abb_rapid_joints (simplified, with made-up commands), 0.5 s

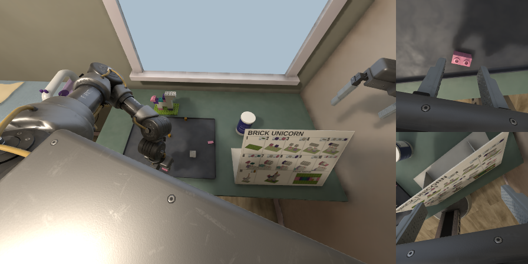R joints 130 30 -127 96 -72 32 151, 543 -288 427, 0 0 -100, 0 -100 0, 110. L joints 68 38 -121 135 -68 -44 3, 256 265 59, 1 1 -100, 0 -100 -1, 47. Torso joints 805. Head 23 58. Camera 113 26 736, 48 20 -85, 39 -92 0
T_ROB_R: MoveAbsJ [130.1,29.9,-126.7,96.5,-72.0,32.2,150.5], v10, fine, tool0;
T_ROB_R: g_MoveTo 110.0;
T_ROB_L: MoveAbsJ [67.9,38.5,-120.9,134.9,-68.4,-43.6,2.8], v10, fine, tool0;
T_ROB_L: g_MoveTo 47.4;
Set_torso [805.1];
Set_head [22.9,58.4];

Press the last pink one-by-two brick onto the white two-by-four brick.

T_ROB_R: MoveAbsJ [130.1,29.8,-126.7,96.5,-72.0,32.2,150.6], v10, fine, tool0;
T_ROB_L: MoveAbsJ [66.7,39.0,-120.5,133.3,-67.1,-43.9,0.3], v20, fine, tool0;
